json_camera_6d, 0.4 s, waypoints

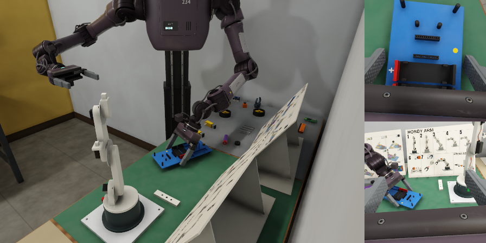R -363 -148 807, 85 32 -42, -52 40 -76, 110. L -27 133 897, -49 86 12, -51 -39 77, 110. Base. Camera 546, 0 -89 -45
{"right": {"position": [-0.363, -0.148, 0.807], "rotation": [0.079, -0.860, -0.504, -0.521, 0.396, -0.756], "gripper": 0.110}, "left": {"position": [-0.027, 0.133, 0.897], "rotation": [-0.706, -0.320, -0.632, -0.507, -0.394, 0.766], "gripper": 0.110}, "base": [0.000, 0.000, 0.000]}

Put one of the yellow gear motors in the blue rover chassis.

{"right": {"position": [-0.363, -0.148, 0.807], "rotation": [0.080, -0.861, -0.503, -0.521, 0.394, -0.757], "gripper": 0.110}, "left": {"position": [-0.024, 0.085, 0.877], "rotation": [-0.659, -0.258, -0.706, -0.566, -0.447, 0.692], "gripper": 0.110}, "base": [0.000, 0.000, -0.001]}
